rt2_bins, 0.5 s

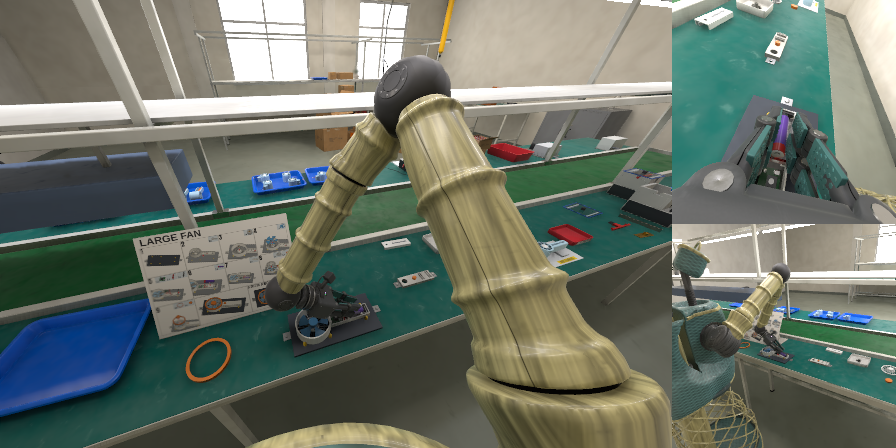R 531 -130 59, 12 -78 -62, -99 -15 0, 17. Head -10 36. Camera 137 -16 657, 80 -15 -58, -18 -98 0

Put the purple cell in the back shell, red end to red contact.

0 128 126 126 128 128 128 232 128 128
